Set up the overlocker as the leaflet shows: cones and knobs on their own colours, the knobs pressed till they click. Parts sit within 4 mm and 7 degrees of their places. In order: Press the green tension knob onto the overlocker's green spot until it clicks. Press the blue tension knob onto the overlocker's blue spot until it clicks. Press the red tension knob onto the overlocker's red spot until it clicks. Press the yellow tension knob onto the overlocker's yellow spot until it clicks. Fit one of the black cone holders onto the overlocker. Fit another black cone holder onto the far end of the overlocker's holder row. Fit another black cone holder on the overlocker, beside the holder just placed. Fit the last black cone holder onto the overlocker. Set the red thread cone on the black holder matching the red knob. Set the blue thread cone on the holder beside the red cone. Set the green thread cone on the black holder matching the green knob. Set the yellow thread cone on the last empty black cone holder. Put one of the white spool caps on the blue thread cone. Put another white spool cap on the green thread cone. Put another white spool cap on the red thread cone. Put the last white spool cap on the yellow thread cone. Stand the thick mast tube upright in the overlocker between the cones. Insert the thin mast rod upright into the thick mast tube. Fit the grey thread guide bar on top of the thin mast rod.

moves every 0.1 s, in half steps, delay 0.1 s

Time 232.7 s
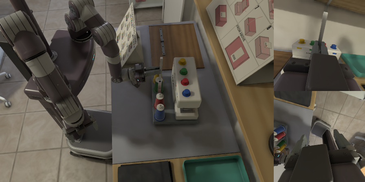C556 R437715340500600500413500450094e408608380 L521728432598482501500499400011e456672441

hold
hold
hold
hold
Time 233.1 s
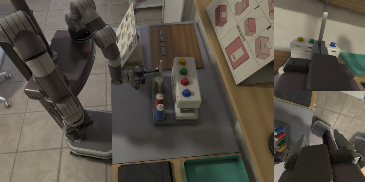C556 R437715340500600500413500450094e408608380 L521731432598482499499499400011e456674440

L499498504
L499498506
hold
hold
hold
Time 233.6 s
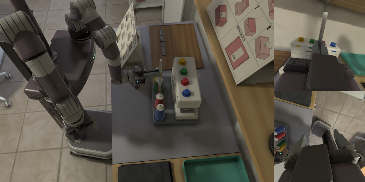C556 R437715340500600500413500450094e408608380 L521731432598482499499499400011e456674440

L498502502
L500506502
L500508502502500502500
L500508502
L498510502500500500500
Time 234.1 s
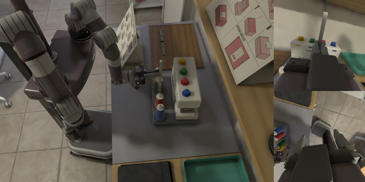C556 R437715340500600500413500450094e408609380 L521732432598482499499500400011e456675440

L498510502
L498510502
L498510502
L498510502
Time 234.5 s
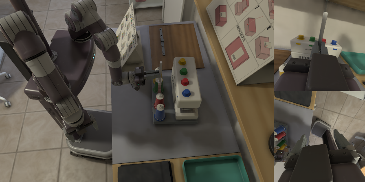C556 R437715340500600500413500450094e408608380 L521735432598482499499500400011e457678440

L498510502
L498510502
L498510502
L498510502
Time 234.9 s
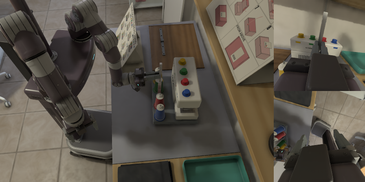C556 R437715340500600500413500450094e408608380 L521737432598482499499500400011e457680440

L498510502
L498510502
hold
hold
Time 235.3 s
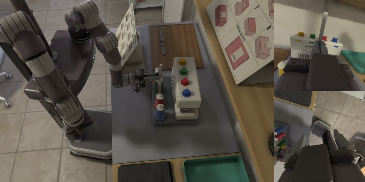C556 R437715340500600500413500450094e408608380 L521739432598482499499500400011e457682439

hold
L500500502500500500500
hold
hold
hold
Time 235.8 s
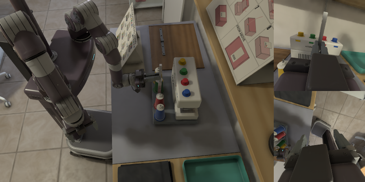C556 R437715340500600500413500450094e408609380 L521739432598481499499500400011e457683439

L498498502
hold
hold
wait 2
L498498502500500498528
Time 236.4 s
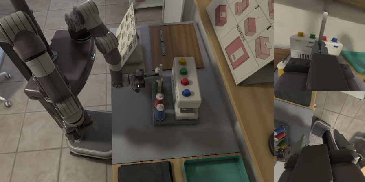C556 R437715340500600500413500450094e408609380 L521739432598482499499500400011e457682439

hold
L498498502500500500500
hold
L486498504500502502500
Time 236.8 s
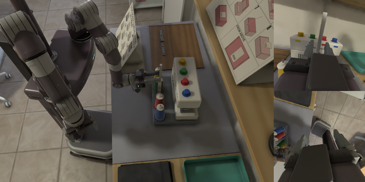C556 R437715340500600500413500450094e408608380 L521739432598481499499500400039e457683439

L462492505500504502500
L448486522500502502500
L454482554500494500500
L484488581502484504500
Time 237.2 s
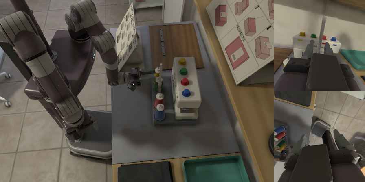C556 R437715340500600500413500450094e408609380 L514738435599483498498500400039e454680439

L526502598510476513500
L555516602515474520500
L563522601517476526500
L558524596518480530500
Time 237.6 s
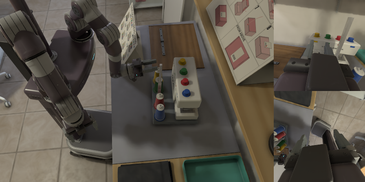C556 R437715340500600500413500450094e408609380 L521740456599495514514511402039e462674449

L554524594516484534500
L547526591513488537500
L543526589511490539500
L541526588509494539500
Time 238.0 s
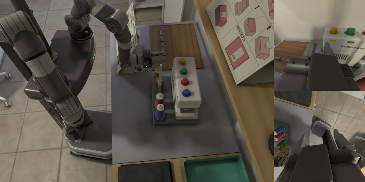C556 R437715340501600500413500450094e408609380 L532745475596518523518525405039e471667463

L535528584507496541500
L529528585505498542500
L524528584501500540500
L520528584497500541500
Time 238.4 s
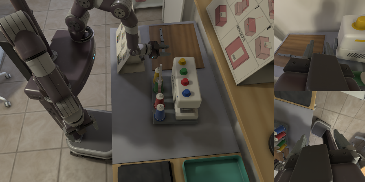C556 R437715340500600500413500450094e408609380 L539751490588540526512533406039e475661475

L516530585495500541500
L512530583493500539500
L508530584491500539500
L505532586489498540500
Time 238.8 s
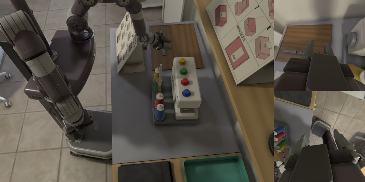C556 R437715340500600500413500450094e408609380 L543757508573564523502532405039e477655490

L501534587485500538500
L495536591484498536500
L488540602489492538500
Re500498500 L485542605492488537500e511544559
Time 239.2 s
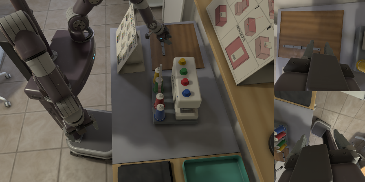C556 R437715340500600500413500450094e408608380 L544765527553583517496522403039e479656505

L482546603492486533500e511554557
Re498500502 L478550601485488528500e502568566
L474556596478492519500
L472560586475496509500
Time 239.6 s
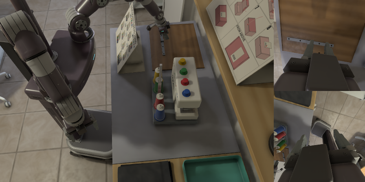C556 R437715340501600500413500450094e407609380 L540775549531594513500513401039e481668518

L474566570480496504500
L480562549488496503500
L489552524496496502500
L497534506
